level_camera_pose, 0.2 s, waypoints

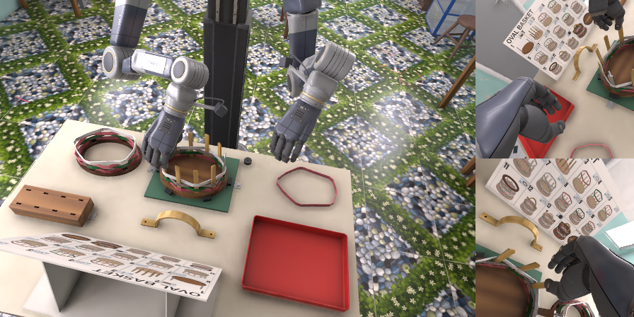R -139 669 533, -16 98 6, -36 0 -93, 17, tips 15 31 124, 21 63 126, 4 63 125, -13 64 122, -28 66 109. L 155 596 526, 0 100 0, 64 0 77, 17, tips 15 -31 124, 21 -63 126, 4 -63 126, -13 -64 121, -27 -66 109. Base. Camera 813, 6 77 63, 100 -7 0
R465667383484598506464500407017t500500500i500500500m500500500r500500500l500500500 L539649381500600500564500577017t500500500i500500500m500500500r500500500l500500500 B500500500

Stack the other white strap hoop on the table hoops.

R465675383484599506464500407017l501500500 Lm500501500l500500499
